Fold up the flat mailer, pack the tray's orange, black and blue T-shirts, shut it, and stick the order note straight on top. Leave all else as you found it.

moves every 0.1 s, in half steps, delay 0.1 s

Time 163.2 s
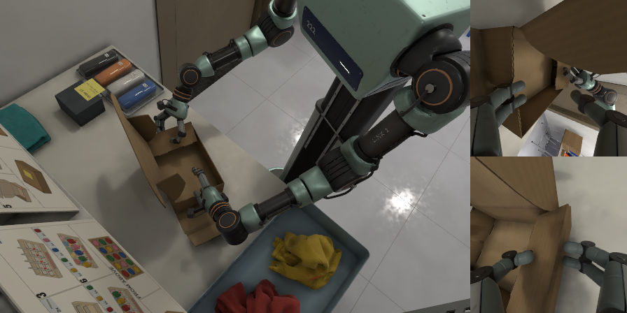C559 R471755416471574439430527566039t500471629i512528631m488526630e554681483 L501743371458548577477412542068t500543642i512457644m488458643e590680356

hold
Ri500495499m500499500 Li500484499
Li500485499
hold
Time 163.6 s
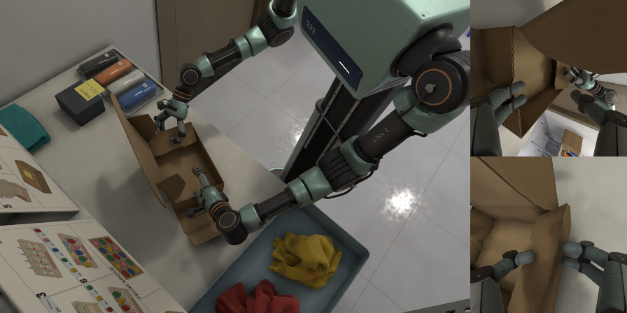C559 R471755417471574439430527566037t500471630i512526631m488525630e554681483 L501743371458548577477412542068t500543642i512457643m488458643e590680356

R500504500506492504500t500504499m500499500
R499506503510484509500 Li500486499
R501506502513480512500
R501504502513480512500 Li500486500
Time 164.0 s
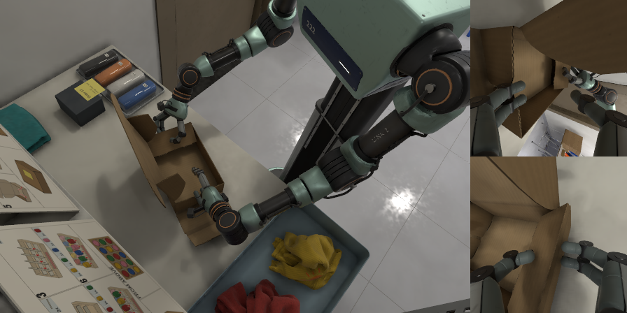C559 R471755417472575440426523563035t500472630i512525630m488524630e554681483 L501743371458548577478412542068t500543642i512457643m488458643e590680356

R501504502515480511500t500504499i500495499m500498500 Li500486500m500492500
R501506504514480509500 Li500487500
R501506504513480510500t500505498m500498499
R501506504513480512500t500505498i500494499m500497499 Lm500492501
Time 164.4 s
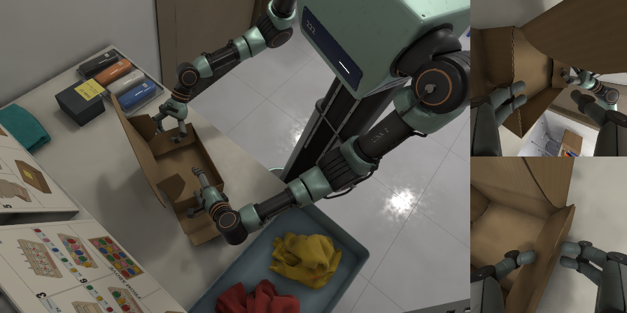C559 R471756418474579444416511554032t500474630i512524630m488523630e553681482 L501743371458548577478412542068t500543642i512457643m488458643e590680356

R503506503513482512500t500505498i500493498m500497499 Li500487500
R503504503514482509500t500505498i500493498m500497499
R503504501514482509500t500505498i500492498m500497499
R501502502514486508500t500506498i500492498m500497499 Li500487500
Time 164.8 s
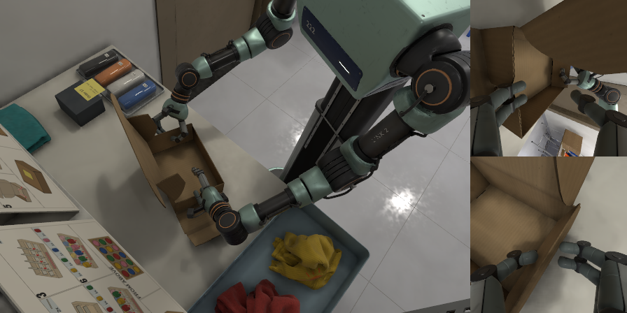C559 R471757419475582448410499543027t500477629i512522630m488520629e553681481 L501743371458548577477412542067t500543642i512458643m488459644e590680356

R501502502516488507500i500491498m500497500
R500502500516486507500t500507497i500491497
R501504502516484509500i500490497 Lm500491500
R503504501514486508500t500508495i500491497m500498499
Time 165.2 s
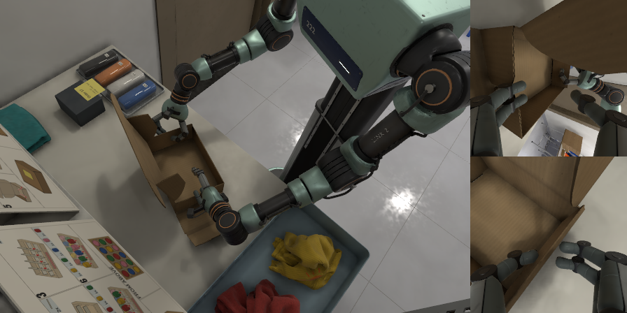C559 R471757419474586455406489533025t500477630i512523630m488516628e554681478 L501743371458547577478412542067t500543642i512458644m488459644e590680356

R502504499510490505500 Li500487500
Rt500508496
R502502499t500506497i500491499m500501500
R502502499501496502500t500504498i500494500 Lm500491499
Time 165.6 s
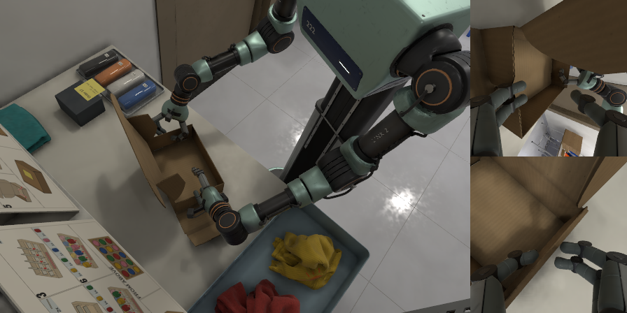C559 R471758420473587459406485529024t500478629i512523629m488515628e554682477 L501743371458547577478412542067t500543642i512458644m488459644e590680356

R502498499504500511500t500501499i500498500m500501500
R499496498507504523500t500499500i500501500 Li500488500
R497492499509506529500t500498500i500502499m500502500 Lm500490500
R496488500508506531500t500499500i500500499m500501500 Li500487500
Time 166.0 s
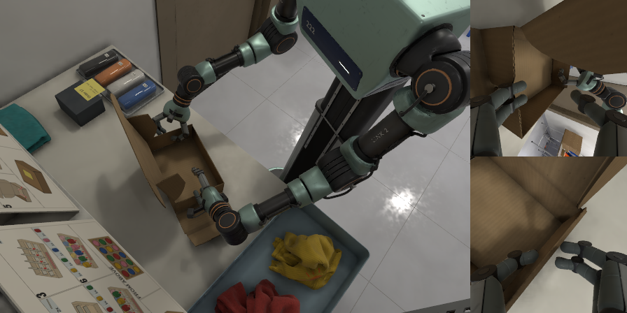C559 R471757419463585462409474532027t500477629i512524630m488516628e561682475 L501743371458547577477412542067t500543642i512459644m488459643e590680356

R497488499509500529500t500499500i500501500m500501500
R497490499511494528500t500495500i500506500m500507500
R497490497512492525500t500495500i500505501m500510502
R499492496514492525500t500498499i500503501m500508502
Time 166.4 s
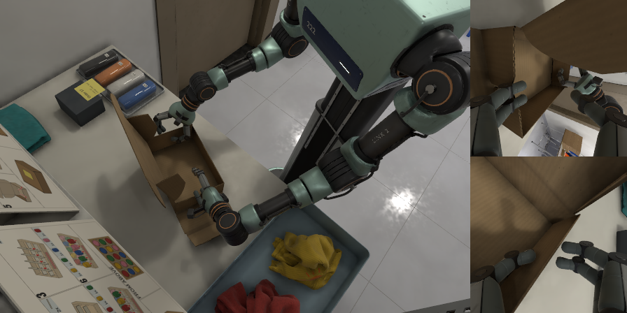C559 R470755419447578468416454528036t500471630i512528630m488520628e568681472 L501743371458547577478412542067t500543642i512459644m488459643e590680356

R500494496518486523500t500498499m500506502
R502494495519482521500t500496501
R500500496518482512500t500503500i500496499m500497500 Lm500490501
R501508497515484505500t500511498i500491497m500490497
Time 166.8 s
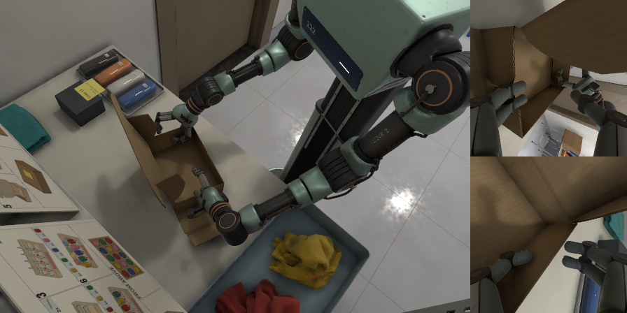C559 R470753418438573471422439514045t500467630i512529630m488527630e571681469 L501743371458547577478412542067t500543642i512459644m488459643e590680356

R499512498511486500500t500518494i500486495m500486495
R502514499507490497500t500512496i500489497m500490497 Lm500490500
R502516499507490497500t500508496i500488498m500494499 Li500488499
R504520499507490497500t500503498i500489499m500499501
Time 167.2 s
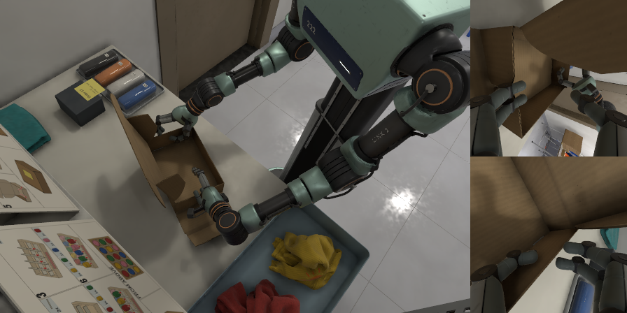C559 R470754418439573470423437504027t500477628i512528629m488515626e570681469 L501743371458547577478412542067t500543642i512458644m488459644e590680356

R504524499509488496500t500501499i500490500m500503502
R504530499511486496500t500498500i500494501m500508503 Lm500490500
R504534499t500496501i500497502m500511503 Li500489500
R503536501t500495502i500497503m500511503 Li500490500
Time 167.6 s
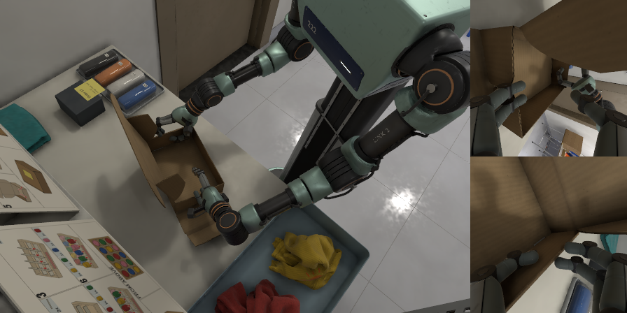C559 R470755417440574469424436495030t500477628i512529628m488518629e569681469 L501743371457547577478412542068t500543642i512457643m488458644e590680356

R503534501500506489500t500495502i500496504m500509502 L503512501
R504534499494514485500t500496501i500494505m500506501
R504536499494520483500t500497501i500492506m500502500 Li500491500
R504538499494522483500i500491507m500499500
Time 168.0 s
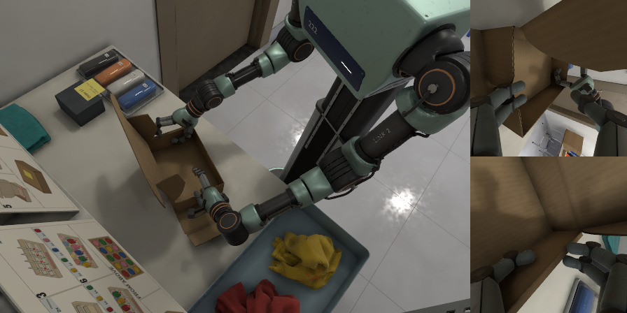C559 R471756417440574469423437500041t500472629i512532626m488528631e569681468 L501743371457547577479412542068t500543642i512457643m488458644e590680356

Rt500505499i500496505m500497499
R503538503501506487500t500507498i500496504m500497499 Li500492500
Lm500491500
R501534502
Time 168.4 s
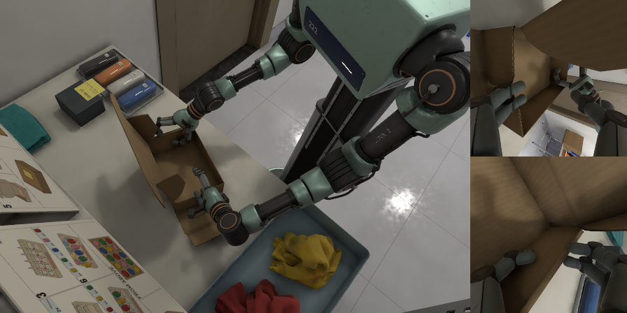C559 R471757416439574472421439510040t500475629i512537626m488527630e569681467 L501743371457547577479412542068t500543642i512457643m488458644e590680356

hold
Li500493500
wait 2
R501516502501500491500
R501502502 Li500494500
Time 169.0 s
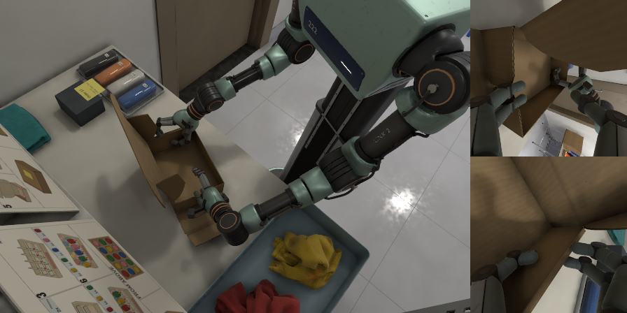C559 R471757416439574472421440511038t500477628i512537627m488526630e570681467 L501743371457547577479412542068t500543642i512458643m488458643e590680356

R498490501500500494500
R498482501498498494500
R501474502491488488500
R504466505485474482500 Li500490500
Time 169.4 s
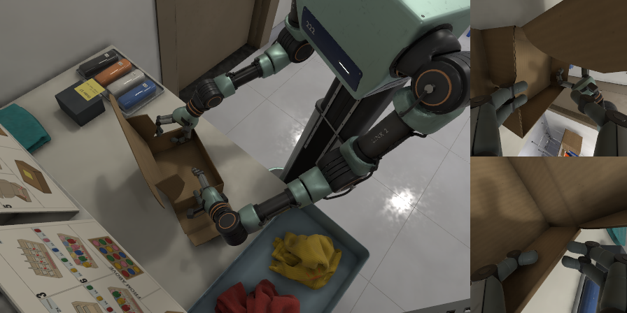C559 R471754417442576470419442510035t500477628i512532630m488526630e571681468 L501743371458547577478412542066t500543642i512461643m488459643e590680356

R504464509479466478500t500499500
R504464511475462475500t500494501i500497500m500501500
R504462511475460473500t500493502i500498500m500502501 Li500489500
R505462518472456472500t500493502
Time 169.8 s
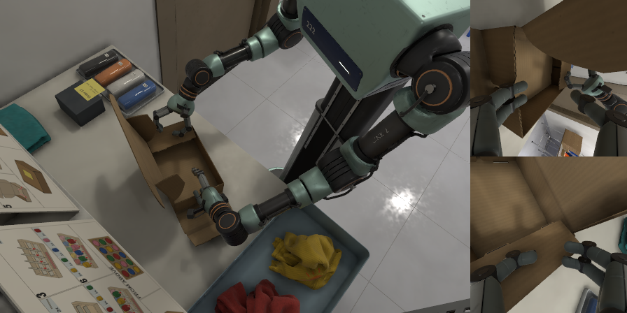C559 R473746418468577445409459495037t500473629i512528630m488526630e559680486 L500743371458547577478412542066t500543642i512460643m488459643e590680356

R505464524471456470500t500498500
R505466530469454469500t500501500 Li500488500
R505470535469452469500t500500499i500501500m500502500
R510476532469452469500t500499500i500502500m500503500 Lm500490500
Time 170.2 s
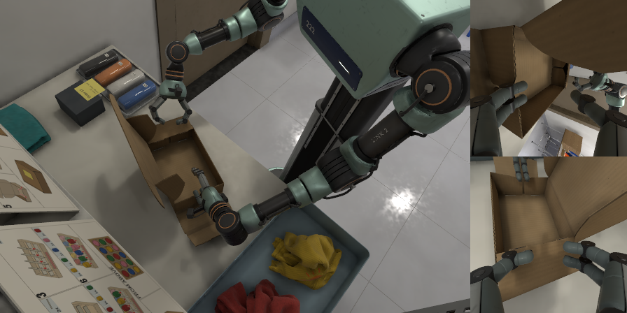C559 R475739424505566425408475471040t500471629i512528630m488528631e541675496 L500743371458547577478412542066t500543642i512460643m488459643e590680356

R522482524469452469500t500498500 Li500487500
R521488511478466476500
R513492501489484489500i500501500
Li500486501
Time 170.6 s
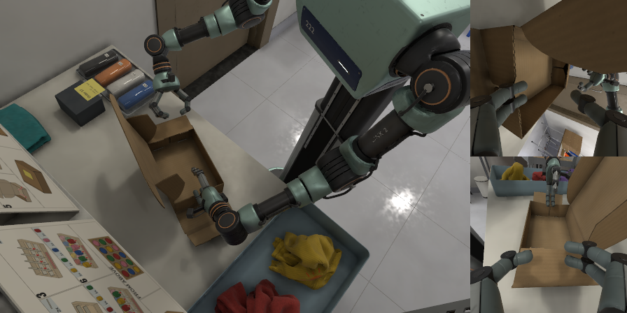C559 R479736427533551421413483453044t500469629i512529630m488530631e530674492 L500743371458547577477412542066t500543642i512460643m488459643e590680356

hold
hold
Li500487500
R497502499502508493500t500497502i500505504m500505504
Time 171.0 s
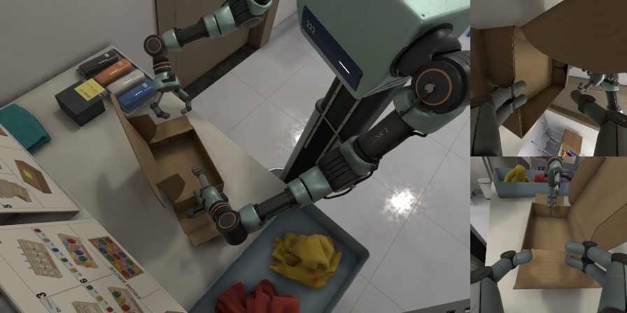C559 R479736427533551421413483453044t500469629i512530630m488530631e530674491 L501743371458547577478412542067t500543642i512459644m488459643e590680356

R489508500507530474500t500493506i500507506m500506506
R484514502512550454500t500494506 Li500487499
R480516503515560445500
R480516503515560445500 Lm500489500
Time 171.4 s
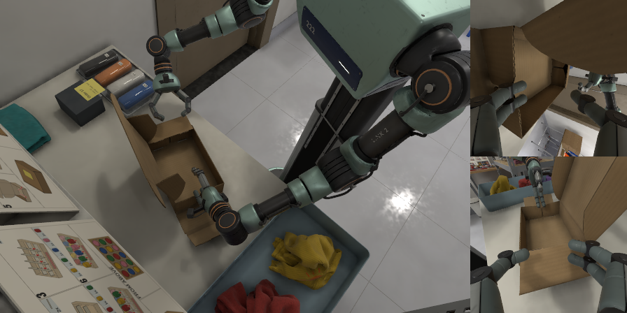C559 R475738427522549416403512481057t500463635i512537636m488536637e531674493 L501743371458548577477412542067t500543642i512459644m488459643e590680356

R479516502514560447500
R480516499514560447500
R480516499515562445500
R480516499515562445500
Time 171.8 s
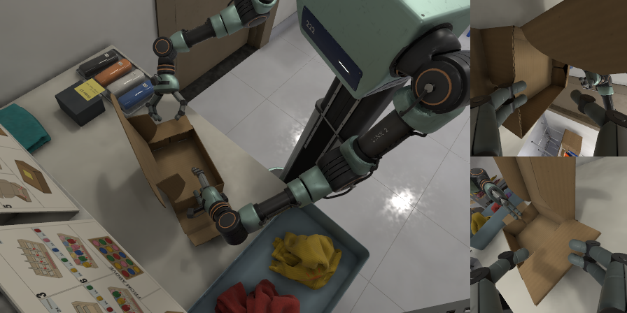C559 R471741428507553415413544520057t500463636i512537636m488536637e534674495 L501743371458548577477412542067t500543642i512459644m488459643e590680356

R483516500514560447500
R486524497514554452500
R493546494508532471500
R497558486t500503497i500496496m500497496
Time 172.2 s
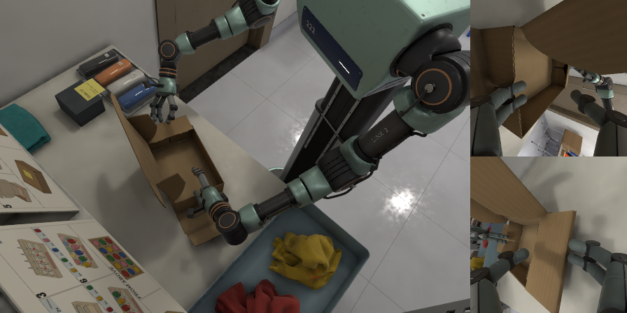C559 R467748428494561421449566555057t500462636i512537636m488536637e538676493 L501743371458548577478412542067t500543642i512458644m488459643e590680356

R506544476497500499500t500505498i500496500m500497500
R510522470498498505500t500501498i500499499m500500499
R511508474507498512500t500503496i500496497m500496496
R511502479514500518500t500500498i500497495m500497495
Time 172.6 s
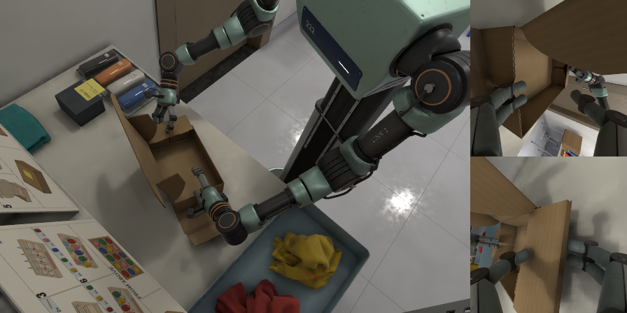C559 R469755423493561421447565555051t500466633i512534634m488534635e538678487 L501743371458548577477412542067t500543642i512459643m488459643e590680356

R510498481517502521500t500497502i500501500m500496496
R512500480519502523500m500497499
R510500481520500524500m500495500
R508502482523496526500t500503500i500498500m500499500
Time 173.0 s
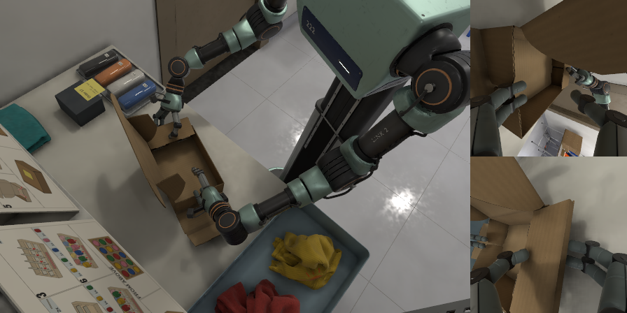C559 R470755420482569430438548563053t500462634i512535634m488530631e547679487 L501743371458548577478412542067t500543642i512458643m488459643e590680356

R508502482523496527500t500507497i500495498m500497499
R507500484522494528500t500508496m500497499
R505502492519490521500t500506497i500495498
R501502497517484515500t500504498i500496498m500497499 Lm500488500
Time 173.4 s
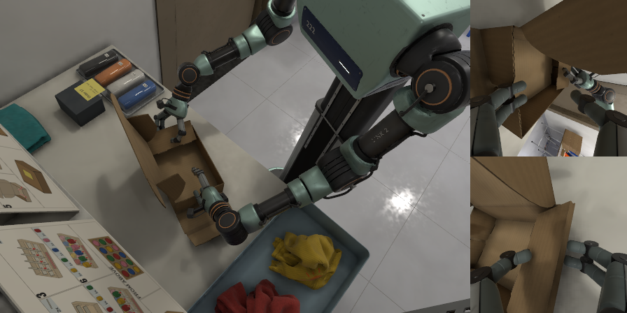C559 R472755417472574439428526565044t500469631i512532633m488527630e554680483 L501743371458547577478412542067t500543642i512458643m488459643e590680356

R498502501513480512500i500496498m500497499
R499504503513480510500t500503499i500496498m500497499 Li500488499
R499504503513480512500t500506497i500492497m500494499
R501504502513482512500t500507497m500494499
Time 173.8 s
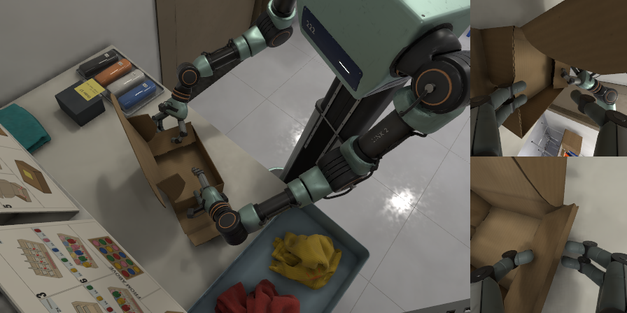C559 R471756418474577442419515557040t500470630i512530631m488525629e553681482 L501743371458548577477412542067t500543642i512458643m488459643e590680356

R501504504515480511500t500507497i500492498m500495499 Li500488500
R501504504514480509500t500506498i500493498m500496499
R501504504513480510500t500505498i500493498m500496499
R501504504513482510500t500506498i500492498m500496499
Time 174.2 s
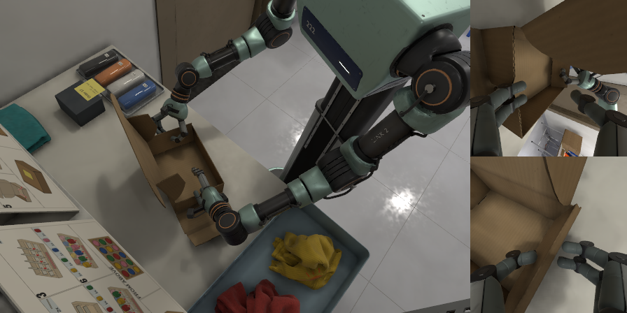C559 R471757419475581446411503546029t500476628i512526630m488519628e553681481 L501743371458547577477412542067t500543642i512459643m488459643e590680356

R501504502514484509500t500506498i500492498m500496499
R501502502516486509500t500506498i500491498m500495499
R500500500514488508500t500507498i500491498m500495499
R500500500514488508500t500507498i500490498m500495500 Li500488501
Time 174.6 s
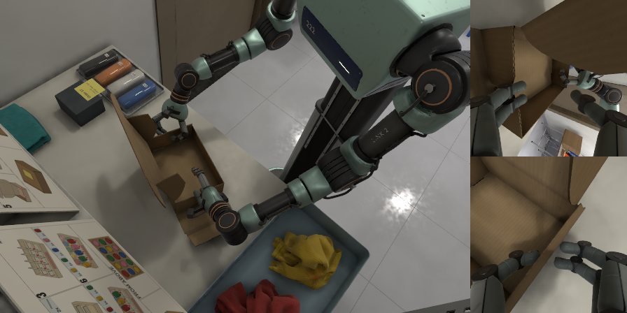C559 R471758419475584452407493536022t500480628i512523630m488514627e553681480 L501743371458548577477412542067t500543642i512459643m488459643e590680356

R500500500516488507500t500508497i500489497m500496500
R500502500514488508500i500488497
Rt500506497i500490497m500501500
Rt500504498i500492498m500503501
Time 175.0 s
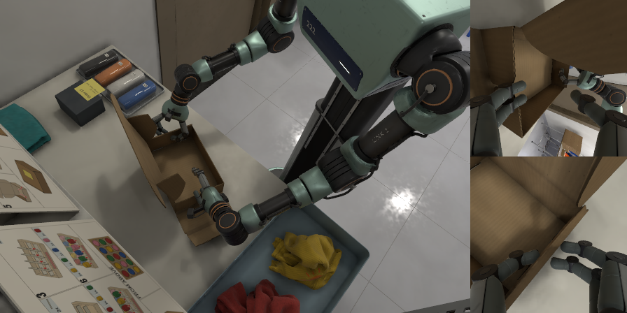C559 R471758419473587458406485530021t500479629i512525631m488509627e554682477 L501743371458547577478412542067t500543642i512458644m488458643e590680356

R501502502503494501500t500502499i500493498m500505502
Rt500501500i500494499
Rt500501500i500495499m500504502
Rt500501499
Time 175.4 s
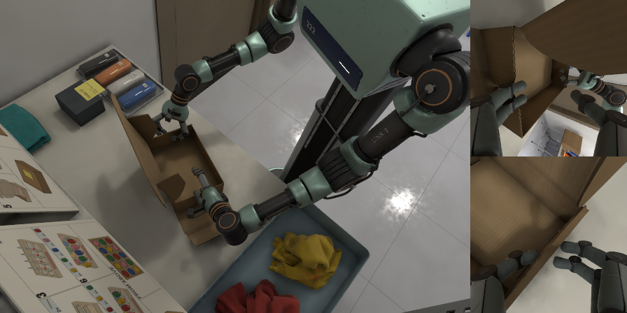C559 R471758420473587459406485529024t500478630i512524631m488514629e554682477 L501743371458547577478412542067t500543642i512459644m488458643e590680356

R501502502501496504500t500501499i500497499m500501500
R498500501503500514500t500501500i500499500m500499500 L504508500
R498494501508504525500t500499500i500501500m500499499
R496490500508506531500t500498500i500503500m500501499 Li500488499
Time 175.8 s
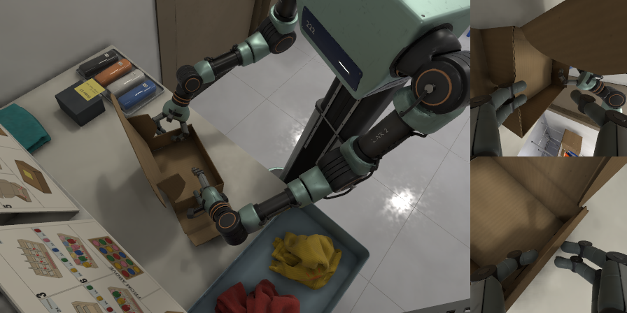C559 R471757420465586462408476530026t500477630i512525631m488515629e558682476 L501743371458547577477412542067t500543642i512458644m488458644e590680356

R496488500508504531500t500499500i500502500
R497490499509498529500t500499499i500503500m500503500
R497490499513494527500t500495499i500506500m500511501 Lm500490500
R497490497513492527500t500495499i500504500m500512502
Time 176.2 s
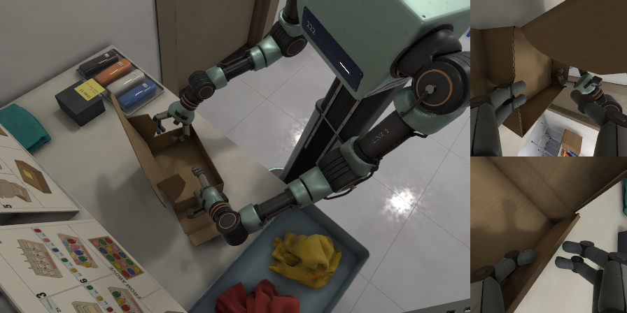C559 R470755420448579467415455527035t500472630i512528631m488518629e566681473 L501743371458547577478412542068t500543642i512458643m488458643e590680356

R500490496512490525500i500500499 Li500489500
R503494497515484522500
R502496495517480517500t500501499i500498500 Li500490500
R502498495518480514500m500501500
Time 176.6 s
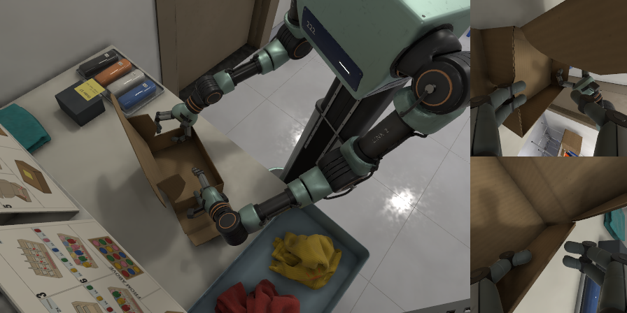C559 R470753419439573469421439513044t500467630i512529630m488528631e570681471 L501743371458547577478412542068t500543642i512458643m488458643e590680356

R500498496516482513500t500503499 Lm500491500
R501498497509488507500
R500498500t500504499
hold
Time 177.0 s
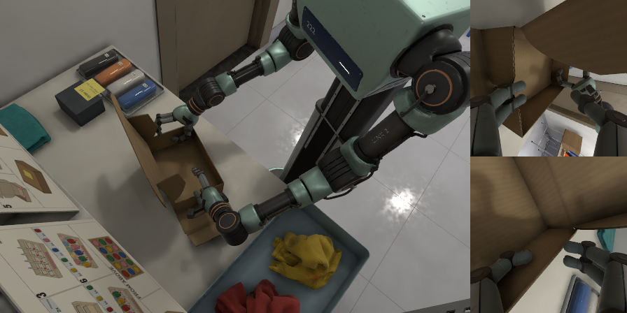C559 R470753418437571469425434502043t500468629i512528631m488528631e571681470 L501743371458547577478412542068t500543642i512458643m488458643e590680356

Rt500504499
Rt500504499 Li500491500
R499500503500498500500t500504499 Lm500492500
R497502503501498502500
R497504503501496502500
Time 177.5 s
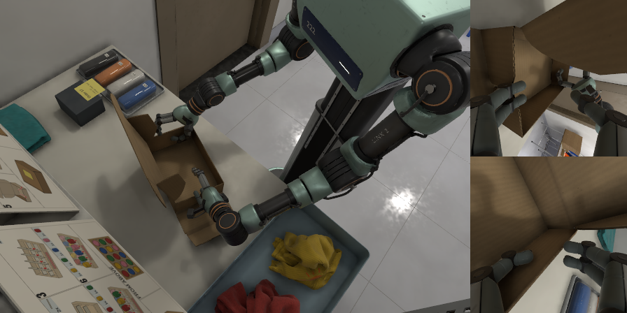C559 R470753418437571468425434501041t500470629i512528631m488528631e571681470 L501743371458547577478412542068t500543642i512458643m488458643e590680356

R495504504503496501500t500503500i500499500
R495506504503496501500t500501501
R497508503502498499500
R499510503504498499500 Li500491500m500492500
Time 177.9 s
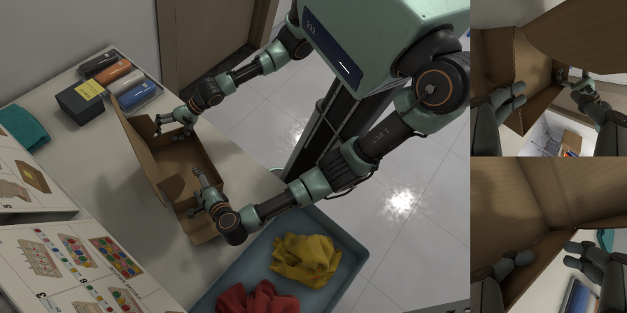C559 R470754418437571468426433498039t500472629i512528631m488528631e570681471 L501743371458547577478412542068t500543642i512458643m488458643e590680356

R499514503m500499500
R499516503504498499500 Li500492500
R499518503503498497500 Lm500493500
R499520503503498497500t500501500i500497500m500498500
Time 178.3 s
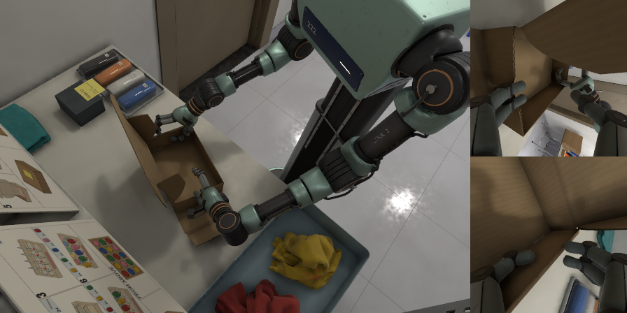C559 R470755418437571468426433497039t500472629i512530630m488528631e570681470 L501743371458547577478412542068t500543642i512458643m488458643e590680356

R499522503503496497500t500502499m500498499
hold
hold
hold
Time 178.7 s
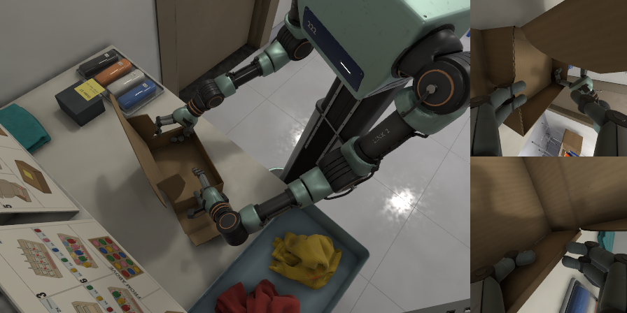C559 R470756418437571468426433496038t500473628i512532628m488526630e570681470 L501743371458547577478412542068t500543642i512458643m488458643e590680356

hold
R497518503504500494500
R497522503 Li500493501
R497524503502498493500 Lm500494500
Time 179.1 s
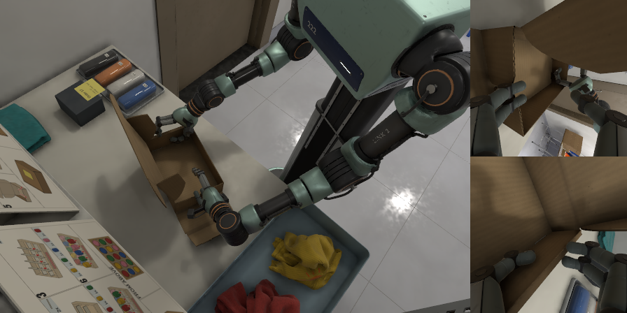C559 R470756418437571468426433496038t500473628i512532628m488526630e569681470 L501743371457547577478412542068t500543642i512458643m488458643e590680356

R495526504
Li500493500
hold
R497524503503500492500
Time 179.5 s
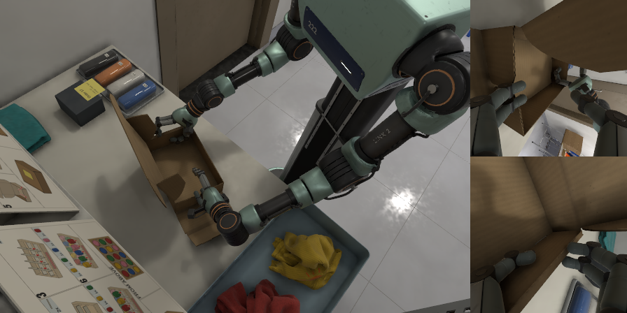C559 R470756418438571467426433496038t500474628i512533627m488526630e569681470 L501743371457547577479412542068t500543642i512458644m488458643e590680356

Li500494500
hold
hold
R498524501501506491500
R500526500498512488500 Li500494499
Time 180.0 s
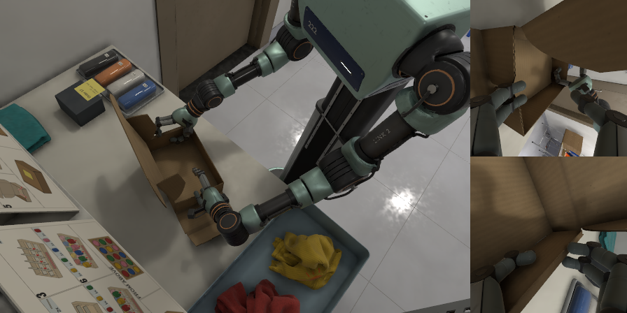C559 R469756418438571468426433496038t500474628i512533627m488526630e569681470 L501743371457547577479412542067t500543642i512458644m488458643e590680356

R501526497494516485500
R503526497494516485500
Rt500497502i500494505m500502501 Li500495500
R503524501500506489500m500503501
